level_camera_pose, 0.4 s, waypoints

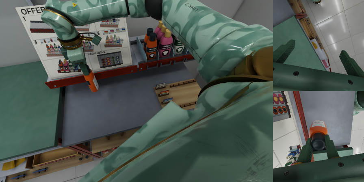R -218 384 364, 1 100 -2, 35 -2 -94, 29. L -474 106 -103, -1 100 0, -40 0 -92, 110. Base. Head -41 56. Camera 1456, 0 83 55, 100 0 0
R445596341501600498535498406029 L381527224499600500460500408110 B500500500 E500500

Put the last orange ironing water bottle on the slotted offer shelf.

R467578351503600496572495431000 L381526224499600500460500408110
